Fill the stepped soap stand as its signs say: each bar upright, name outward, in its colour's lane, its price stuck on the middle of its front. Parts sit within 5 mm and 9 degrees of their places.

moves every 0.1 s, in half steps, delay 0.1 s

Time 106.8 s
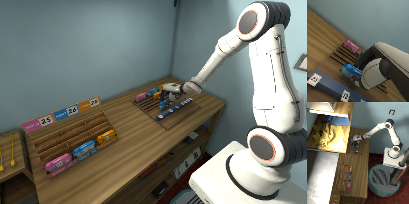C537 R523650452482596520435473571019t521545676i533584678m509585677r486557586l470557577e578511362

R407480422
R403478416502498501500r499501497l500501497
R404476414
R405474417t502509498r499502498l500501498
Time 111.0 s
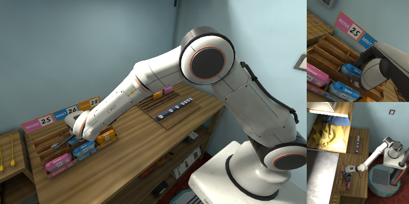C537 R412644366482596521435472571027t521541676i534589678m509590677r486561581l468559573e528525323

R503494499502500501500
R506486496507500505500
R508468492510500508500t500497500i500504500m500503500r500499503l501500502
R509440489505500504500l502496504
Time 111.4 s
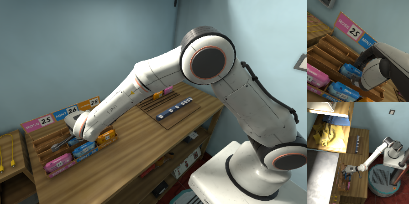C537 R413641366479594525436467570028t521542676i534591678m509591677r486560583l468559575e530523321

R508428490500502496500t500497500m500503500r500496506l501497505
R507444494491500490500r500497505l500499503
R509468499487500490500i500501500m500501501r500498505l501500502
R514482512487500495500l501500502
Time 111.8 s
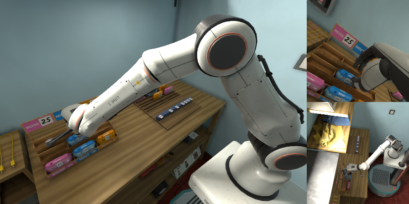C537 R414631364482596522435472571034t521539676i534594678m509594677r486556589l469556579e535518321

R527490529492498499500r500500503l501500502
R551502558r500500503l500500502
R572508582500500500500r500501502l500500503
R585512598r500501502
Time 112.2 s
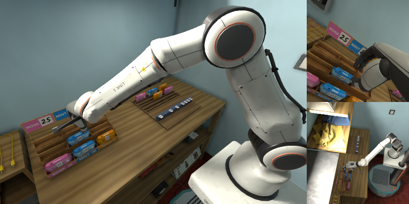C537 R421630373484597517434476571034t521539676i534594678m509594678r486556593l469556582e541513326

R588512602l501500502
R591512605
R589512602
R589510604501502498500
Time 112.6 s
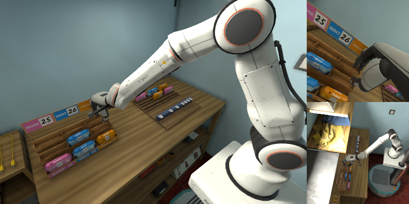C537 R440633395484597517434476571034t521539676i534594678m509594678r486557594l470556584e550510335

R586510601
R578510593503500499500
R571510584
R566510575
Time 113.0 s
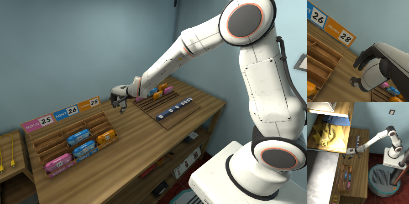C537 R457635417484597517434477572034t521539676i534594678m509594678r486557594l470556584e556509343

R561508571
R559506570
R561506573
R562506576
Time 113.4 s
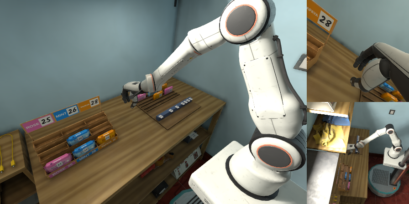C537 R472638434484597517434476571034t521539676i534594678m509594678r486557594l470556584e559510350

R565508577
R565508577500502500500
R565506577
R565508579501500498500
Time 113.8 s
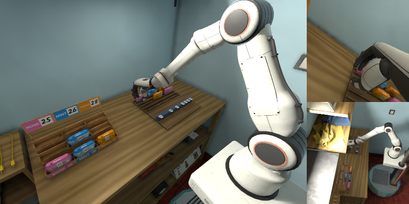C537 R484640449484597517435477572034t521539676i534594678m509594678r486557594l470556584e564513358

R566506582
R569508585500500500500
R576508593
R580508599
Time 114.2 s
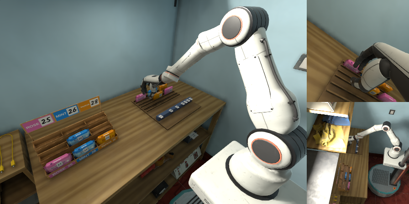C537 R500643470485597516434478572034t521539676i534594678m509594678r486557594l470556584e569518369

R578508593
R566506580
R546504556
R527500533
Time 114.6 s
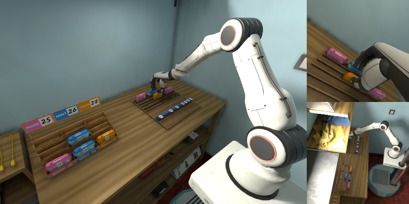C537 R513645486484597516434478572034t521539676i534594678m509594678r486557594l470556584e574526378

R512498514
hold
hold
hold
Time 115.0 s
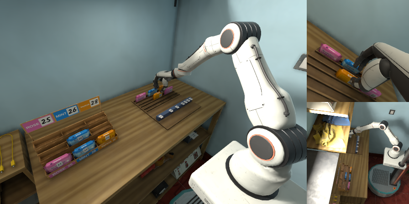C537 R516645489484597517434477572034t521539676i534594678m509594678r486557594l470556584e575526379

hold
hold
R497498497
hold
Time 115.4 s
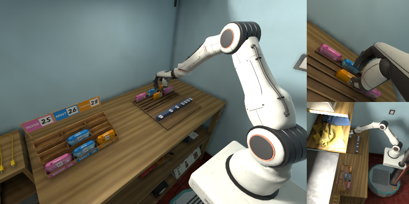C537 R515645489485597517434477572034t521539676i534594678m509594678r486557594l470556584e575526379

hold
hold
R498506499496500498500
R497514501493502495500
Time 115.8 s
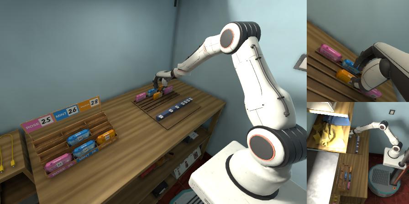C537 R515646489486598515434479572034t521539676i534594678m509594678r486557594l470556584e575527380

R497526503494504493500
R497534503494504493500t500502500i500497500m500496500
R497536501494502493500t500504500i500495500m500494500
R500532500t500504500i500495500m500494500
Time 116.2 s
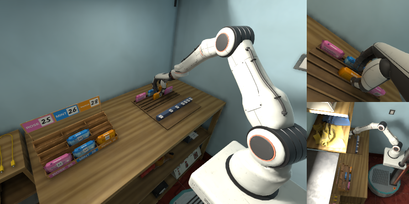C537 R514654490491599510435486575028t522541676i534591678m509590678r486557594l470556584e572531382

R500518500t500504500i500495500m500494500
R501504498500500500500t500503500i500495500m500494500
Rt500503500i500495500m500494499
Rt500499500i500495500m500499499
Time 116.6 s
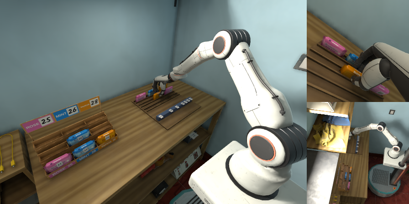C537 R514655490491599510435486575020t522544677i534585678m509585679r486557594l470556584e572533383

Ri500495500
Rt500503499i500499499m500498499
R503494499t500508499i499499499m499496499r500500498l500500499
R503476499502500501500t501512498i499497499m499494499r500500496l500500496
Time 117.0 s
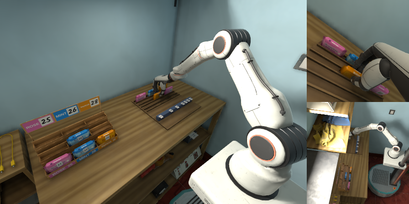C537 R515655490491599510435486575019t522543677i534584678m509584678r486557594l470556584e572533383

R501450498503500503500t501512497i499496499m499494498r500500496l501501496
R502422494503496503500i499494498r500500496l501501496
R506412492502486501500r500500496l501501497
R507428488498462499500r500500496l501501497
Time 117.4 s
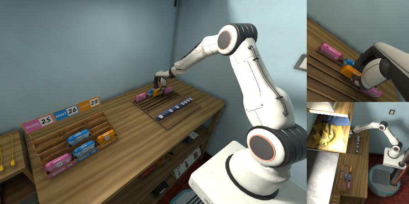C537 R515641489489599512432483571018t522545677i533583678m508583678r486557588l470557579e574526378

R509458484495440496500m500494498r500501496l500501497
R512480481492430492500r500501496l500501497
R512486477494426489500
R513490473495424487500r499501496l500501497
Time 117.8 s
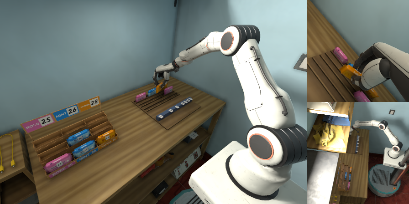C537 R516634485490599504405490531018t522544677i533583678m509583678r486558584l470558575e578532384

R513496469497418486500
R516502461500412485500
R517506455501408481500t500511498r500502498l500501499
R516506450504404480500
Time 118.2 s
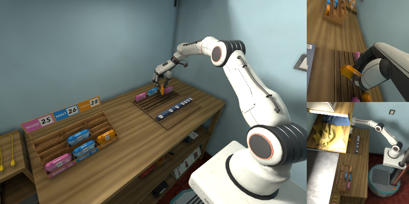C537 R520634477502600504409503459018t522544677i533583678m509583678r486559580l469560573e574547393

R518506447504402480500
R520508448504400480500
R521512450502400484500
R520514452498400490500
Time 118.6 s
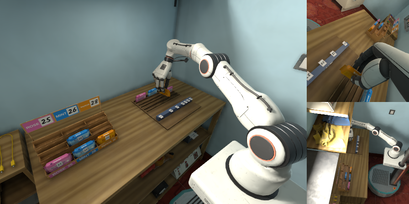C537 R524635469507599512454514413018t522544677i533583678m509583678r486560580l469560572e565559395

R522516457494402498500
R524522462491402507500
R523526466489406506500
R515530474494410500500
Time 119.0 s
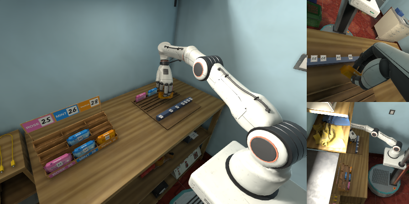C537 R528639462494599510522511403018t522544677i533583678m509583678r486560580l469560572e560559392

R510536480496416494500
R506546485498434490500
R504556491499456491500t500507498i500498499m500496498
R502554494500480496500t500501500i500499500m500499500
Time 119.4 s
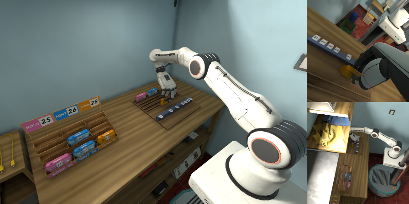C537 R529649459495600505566507425018t522544677i533583678m509583678r486560580l469560572e554557389

R504540495t500499500i500501500m500501500
R503518497t500499500i500502500m500502500
Rt500498500i500502500m500502500
R501498498t500498500i500503500m500503500
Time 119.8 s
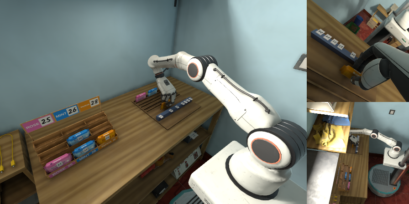C537 R529655459495600504568507427022t521542677i533585678m509585678r486560580l469560572e553559389

Rt500495500i500507500m500508500r500499502l501498503
Rt500496499r500499505l500498504
Rt500498499r500499505l501497508
Rt500501499r500498509l500499505
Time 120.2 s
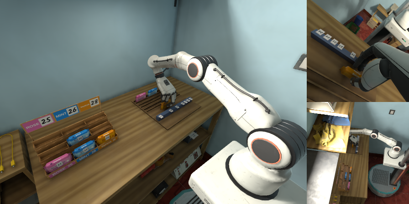C537 R529655459495600505568507427034t521538677i534592678m509593678r486559585l469557579e553559389

Rt500502500i500501500l500500504
R503500499r500499506l500500502
Rl501500502
Rr500500503l501500502
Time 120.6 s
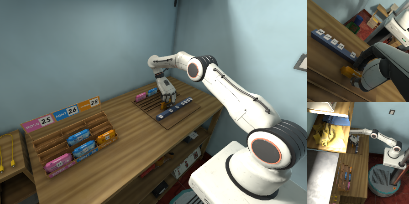C537 R529655459495600504568507427032t521539677i534593678m509593678r486557593l469557582e553559389

Rm500500499l501500502
Rl500499502
hold
R500480500l500499501
R499460502500498500500t500502500i500499500m500499500
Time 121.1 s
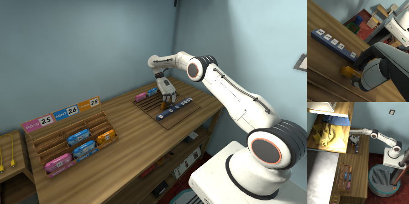C537 R529654459495600504568506427032t521539677i534593678m509593678r486557594l469556584e553559389

R504450502500522511500t500505500i500495500m500493500
R511458500498558525500t500505500m500496500
R517470501493580532500t500505500i500495500m500496500
R516482498489588532500t500504500i500495500m500496500
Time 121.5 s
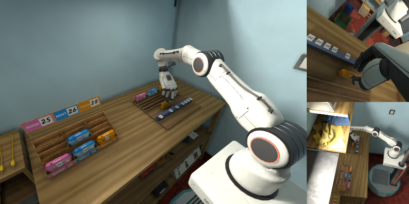C537 R530645460483598507537513408022t522545677i534588678m509588678r486557594l469555584e562551391

R515490495482594527500t500504500
R515492495476594522500t500503499i500499500m500499500r500500499
R515494495471592518500t500501500i500499500m500499500
R517494496466590514500t500501500
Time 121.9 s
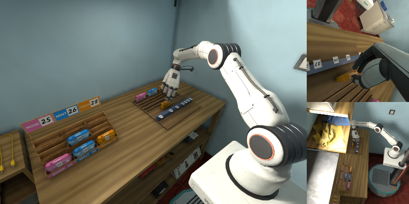C537 R532643459474596507460495409015t522549676i534585678m509585678r486557593l469555584e576545392

R519496495464588519500t500505499i500497499m500497499r500501498l501500498
R522500494464586528500t499500500i500499500m500499500r499500500l501500500
R523502492470582535500t500499500
R522502490480578537500t500498501
